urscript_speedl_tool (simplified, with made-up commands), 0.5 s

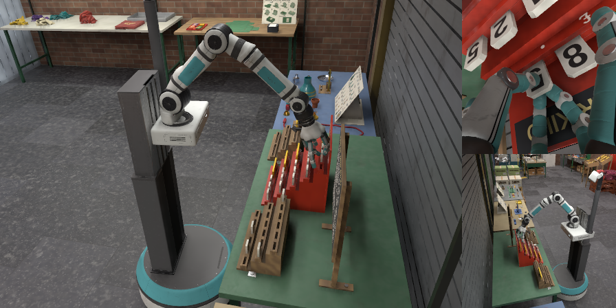R 348 878 1371, 41 91 -10, 88 -42 -20, 13, tips 0 -12 146, 89 -29 145, 8 13 147, -8 13 147, -89 -29 145. Base. Camera 1144, -2 54 84, 100 5 0

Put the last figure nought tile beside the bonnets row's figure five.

speedl(in_tool([0.000, 0.009, -0.018, 0.00, 0.00, 0.00]), a=5)
rq_move(223)
set_thumb([0.000, -0.003, 0.002])
set_index([0.040, -0.013, -0.027])
set_middle([0.000, -0.003, 0.000])
set_ring([0.000, -0.003, 0.000])
set_little([-0.042, -0.014, -0.028])
set_base([0.000, 0.000, 0.000])
